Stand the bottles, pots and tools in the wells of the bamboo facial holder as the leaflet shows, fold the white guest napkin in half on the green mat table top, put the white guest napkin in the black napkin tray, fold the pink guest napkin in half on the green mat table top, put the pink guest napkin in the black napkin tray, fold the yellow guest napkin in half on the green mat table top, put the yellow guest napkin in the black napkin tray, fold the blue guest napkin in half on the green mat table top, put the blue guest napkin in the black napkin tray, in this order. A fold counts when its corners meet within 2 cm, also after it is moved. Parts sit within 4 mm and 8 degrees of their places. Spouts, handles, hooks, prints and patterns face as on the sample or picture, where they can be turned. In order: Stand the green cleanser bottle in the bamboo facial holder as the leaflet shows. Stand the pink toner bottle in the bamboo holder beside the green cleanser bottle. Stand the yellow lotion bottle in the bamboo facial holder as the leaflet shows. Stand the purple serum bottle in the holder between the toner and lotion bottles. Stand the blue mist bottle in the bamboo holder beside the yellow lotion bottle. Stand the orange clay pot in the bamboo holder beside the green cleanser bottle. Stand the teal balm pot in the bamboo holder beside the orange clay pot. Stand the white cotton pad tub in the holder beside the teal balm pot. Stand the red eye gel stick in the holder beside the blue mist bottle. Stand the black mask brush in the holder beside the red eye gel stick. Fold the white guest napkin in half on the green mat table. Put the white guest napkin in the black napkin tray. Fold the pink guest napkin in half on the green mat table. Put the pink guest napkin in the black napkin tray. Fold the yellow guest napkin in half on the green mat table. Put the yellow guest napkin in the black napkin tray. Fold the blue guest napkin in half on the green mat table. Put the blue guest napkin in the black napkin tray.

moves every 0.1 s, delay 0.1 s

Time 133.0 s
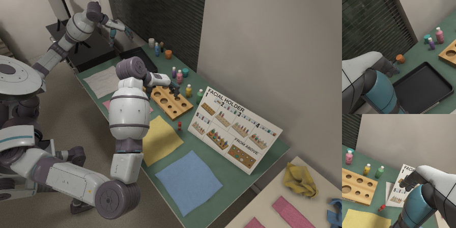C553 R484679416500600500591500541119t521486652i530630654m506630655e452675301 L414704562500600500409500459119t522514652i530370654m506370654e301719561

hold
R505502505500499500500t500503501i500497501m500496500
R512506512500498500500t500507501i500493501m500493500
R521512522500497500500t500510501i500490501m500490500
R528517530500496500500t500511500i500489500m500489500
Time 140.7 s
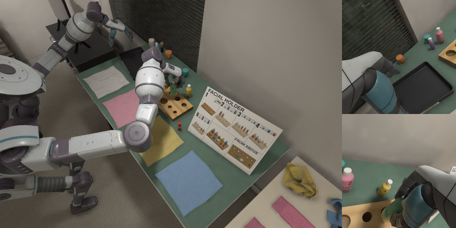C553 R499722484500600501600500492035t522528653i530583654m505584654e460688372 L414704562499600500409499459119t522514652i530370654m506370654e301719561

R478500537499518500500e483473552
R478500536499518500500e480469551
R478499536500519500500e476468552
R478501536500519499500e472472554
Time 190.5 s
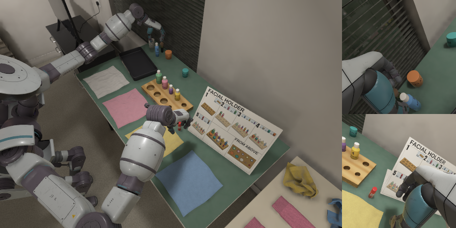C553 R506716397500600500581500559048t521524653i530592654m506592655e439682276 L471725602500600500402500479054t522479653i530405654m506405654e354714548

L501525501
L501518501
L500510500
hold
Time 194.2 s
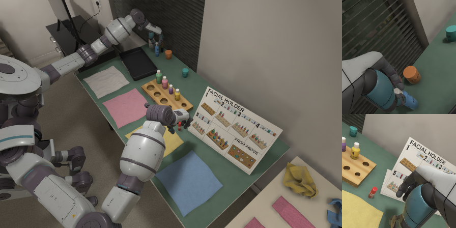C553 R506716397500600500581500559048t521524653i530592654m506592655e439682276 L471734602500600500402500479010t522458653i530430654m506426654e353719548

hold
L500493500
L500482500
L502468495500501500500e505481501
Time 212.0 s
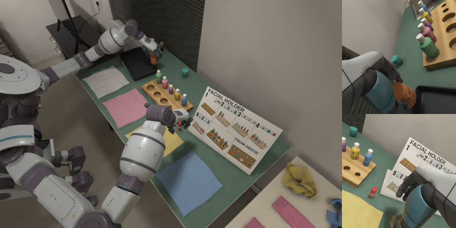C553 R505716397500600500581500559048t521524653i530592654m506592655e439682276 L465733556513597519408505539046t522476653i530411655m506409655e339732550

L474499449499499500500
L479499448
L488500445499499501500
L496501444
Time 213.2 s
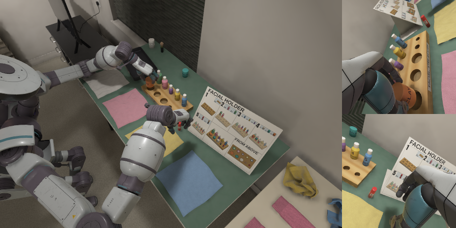C553 R506716396500600501581500559048t521524653i530592654m506592655e439682276 L462736502513597519407506536046t522476653i530411655m506409655e343744543

R498498502 L498498501500500500500 B500500500
hold
hold
hold
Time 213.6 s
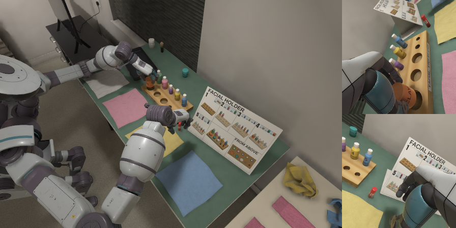C553 R505716397500600501581500559048t521524653i530592654m506592655e439682276 L461735502513597519407506536046t522476653i530411655m506409655e344744543

hold
L500500501
Le497492505
Le495487509
Le494486509
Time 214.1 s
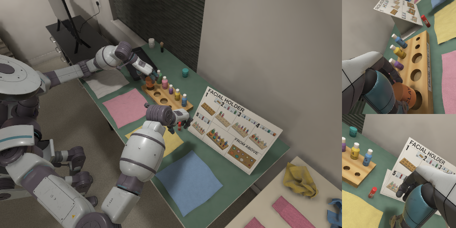C553 R506716397500600500581500559048t521524653i530592654m506592655e439682276 L461736503513597519407505536046t522476653i530411655m506409655e343741545

hold
hold
hold
hold
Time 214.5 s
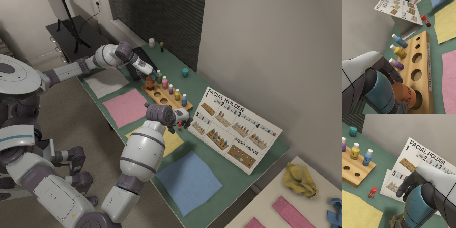C553 R506716397500600500581500559048t521524653i530592654m506592655e439682276 L461735503513597519407505536046t522476653i530411655m506409655e342739546

hold
Le495486508
Le490474515
L500498500e489468517
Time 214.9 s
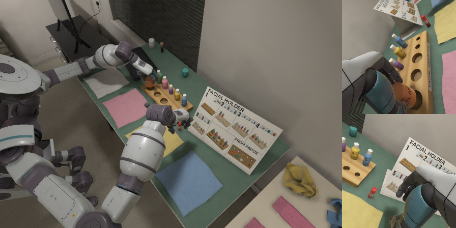C553 R506716397500600500581500559048t521524653i530592654m506592655e439682276 L461736502513597519407505536046t522476653i530411655m506409655e342738547

Le490469515
Le490469514
Le491469512
Le491470511
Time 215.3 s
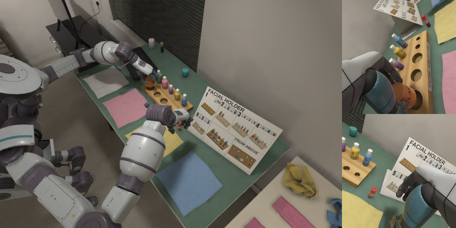C553 R506716397500600500581500559048t521524653i530592654m506592655e439682276 L461736502513597519407505536046t522476653i530411655m506409655e337722554

Le491469510
Le493471508
Le494471507
Le494472506
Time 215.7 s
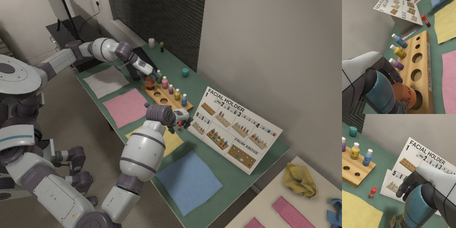C553 R506716397500600500581500559048t521524653i530592654m506592655e439682276 L461736503513597519407505536046t522476653i530411655m506409655e334710558

Le495472505
Le495472504
Le496472503
Le495472503
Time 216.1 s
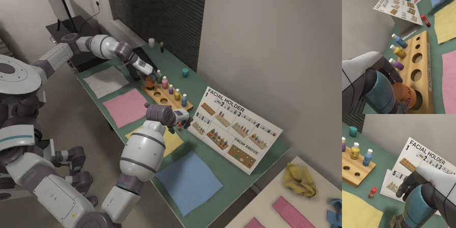C553 R506716397500600500581500559048t521524653i530592654m506592655e439682276 L461736503513597519407505536046t522476653i530411655m506409655e333701559

Le496477502
L500499500
hold
hold
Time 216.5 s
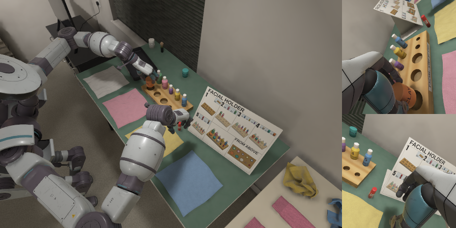C553 R506716397500600500581500559048t521524653i530592654m506592655e439682276 L461735503513597519407505536046t522476653i530411655m506409655e332692560

hold
hold
L500501500
L500503500
L500505499
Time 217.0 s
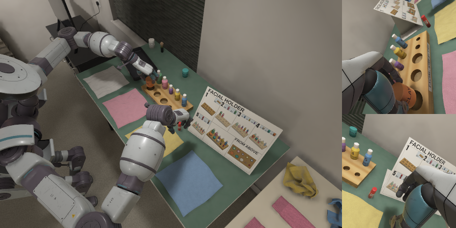C553 R506716397500600500581500559048t521524653i530592654m506592655e439682276 L461736503513597519407505536046t522476653i530411655m506409655e332693560

L499506499
L499506499
L499506500
L500505500
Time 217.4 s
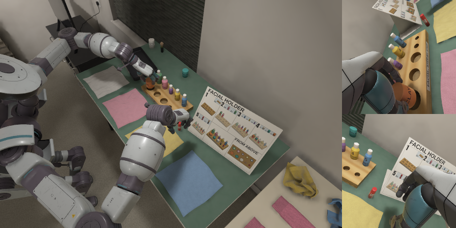C553 R506716397500600500581500559048t521524653i530592654m506592655e439682276 L461738502513597519407505536046t522476653i530411655m506409655e331694560

L500506500
L500506500
L500506499
L500504500
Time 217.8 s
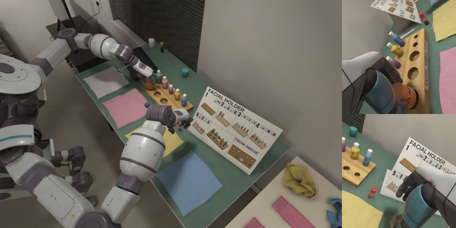C553 R506716397500600500581500559048t521524653i530592654m506592655e439682276 L461741502513597519407505536046t522476653i530411655m506409655e331695560

L500502500t501483497i498512497m501506498
L500501500
L500501500
L500501500
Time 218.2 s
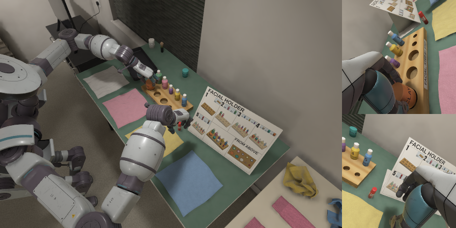C553 R506716397500600500581500559048t521524653i530592654m506592655e439682276 L461742502513597519407505536045t522476653i529411655m506410654e331696560

L500501500
L500502500e500497500
L500503500
L500503500
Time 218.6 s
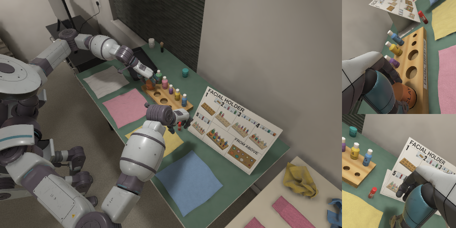C553 R506716397500600500581500559048t521524653i530592654m506592655e439682276 L461743502513597519407505536045t522476653i529411655m506410654e331696560

L499504500
L500505500
L500505500
L500506499
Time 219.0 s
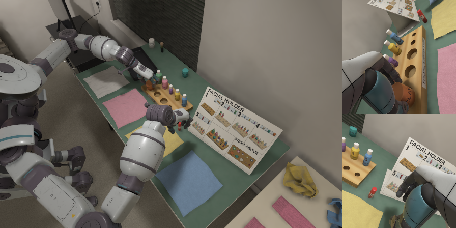C553 R506716397500600500581500559048t521524653i530592654m506592655e439682276 L461745502513597519407505536045t522476653i529411655m506410654e331696560

L500506500
L500505500
L500504500
L500504500
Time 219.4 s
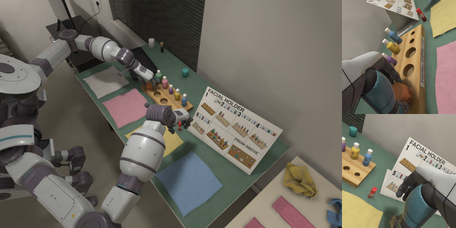C553 R506716397500600500581500559048t521524653i530592654m506592655e439682276 L461747502513597519407505536045t522476653i529411655m506410654e331697560

L500504500
L500503500
hold
L500500500
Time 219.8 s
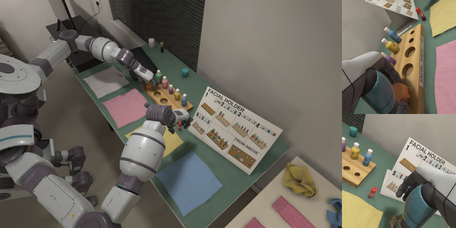C553 R506716397500600500581500559048t521524653i530592654m506592655e439682276 L461748502513597519407505536045t521476653i529411655m506409654e331698560

hold
hold
hold
hold
hold
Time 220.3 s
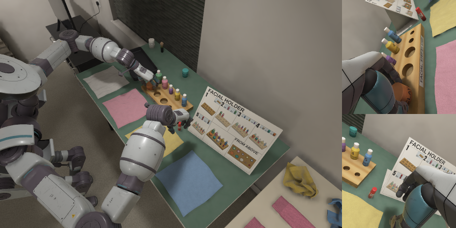C553 R506716397500600500581500559048t521524653i530592654m506592655e439682276 L461748502513597519407505536045t521476653i529411655m506409654e331697560

Lt501490499i500507499m500503500
Lt500498500i500501500m500501500
Lt500501500i500499500m500499500
hold
Lt500501500i500499500m500499500
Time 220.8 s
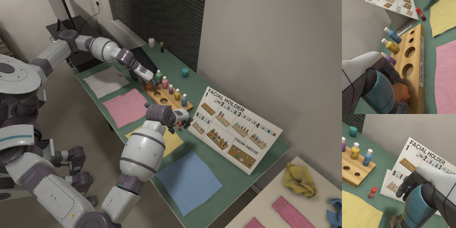C553 R506716397500600500581500559048t521524653i530592654m506592655e439682276 L461748502513597519407505536049t521478653i529410655m506408654e331697560

Li500499500m500499500
Lt500504500i500496500m500496500
Lt501508500i500490500m500492500
Li500490500m500492500
Lt501504500
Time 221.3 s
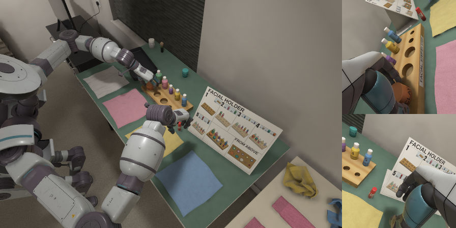C553 R506716397500600500581500559048t521524653i530592654m506592655e439682276 L461748502513597519407505536063t521485653i529401655m506401655e331698560

Lt500501500
Li501500500
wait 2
L499489500t500501500i500499500m500499500
L499476500t500503500i500497500m500497500
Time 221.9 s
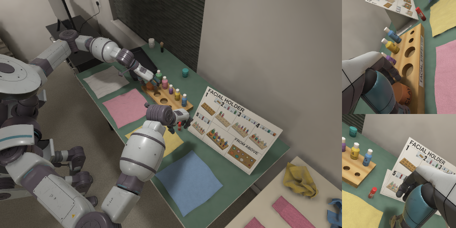C553 R506716397500600500581500559048t521524653i530592654m506592655e439682276 L461747502513597519407505536067t521486653i530399655m506399655e331697560

L500461500
L500454500t500502500e502481500
L502449501e505478499
L506451504500499500500e507478498
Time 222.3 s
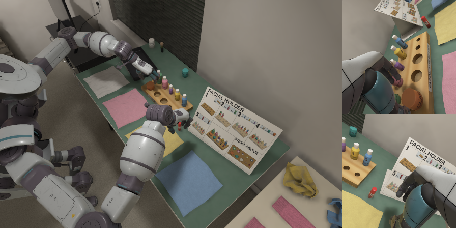C553 R506716397500600500581500559048t521524653i530592654m506592655e439682276 L461732503513597519407506536072t521488653i530396655m506396655e331693560

L519463512499496501500
L532476521497492501500
L541489527496489501500
L543495529497488500500e528495490
